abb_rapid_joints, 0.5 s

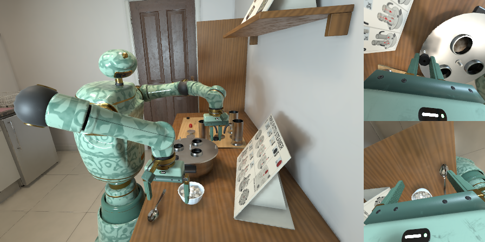R joints 6 118 -11 124 -94 74 -76, 364 -421 961, 0 0 -100, -99 10 0, 110. L joints 107 0 -94 64 -116 108 125, 542 -37 984, -1 -1 -100, -100 -10 1, 26. Torso joints 277. Base. Camera 474 -916 1388, -10 94 -33, 99 8 -6
T_ROB_R: MoveAbsJ [6.3,117.6,-11.0,124.1,-94.1,74.0,-76.3], vmax, fine, tool0;
T_ROB_R: g_MoveTo 110.0;
T_ROB_L: MoveAbsJ [107.2,-0.1,-94.2,64.4,-115.8,108.3,125.2], vmax, fine, tool0;
T_ROB_L: g_MoveTo 26.0;
Set_torso [276.6];
Set_base [0.0,0.0,0.0];

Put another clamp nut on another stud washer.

T_ROB_L: MoveAbsJ [104.4,0.1,-94.7,65.0,-116.9,105.7,126.9], vmax, fine, tool0;
T_ROB_L: g_MoveTo 0.0;
Set_base [0.1,0.0,0.0];
